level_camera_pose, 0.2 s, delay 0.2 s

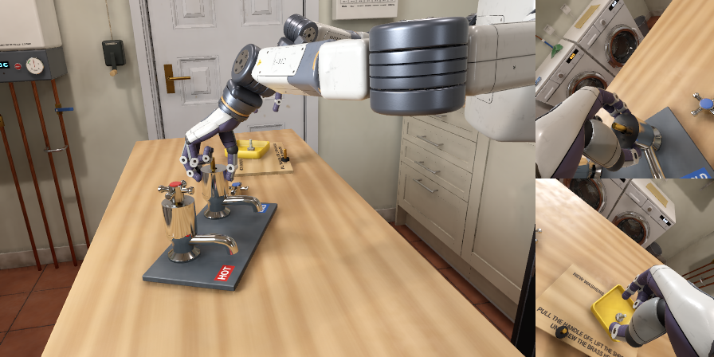R -15 217 1136, 0 100 0, -99 0 -13, 25, tips 15 19 125, 15 74 125, 7 44 74, -10 41 66, -22 39 59. L -116 270 759, 0 100 1, 97 0 -24, 46, tips 15 -14 124, 24 -76 125, 6 -75 125, -10 -40 64, -21 -39 58. Base. Camera 368, -1 35 94, 100 4 0
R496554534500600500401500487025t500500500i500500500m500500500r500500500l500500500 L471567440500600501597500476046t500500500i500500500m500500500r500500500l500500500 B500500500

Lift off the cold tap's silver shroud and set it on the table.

Ri500500501l500500499 L471550440500600501597500476030t501485498i499509499m500509498r500500497l501500497
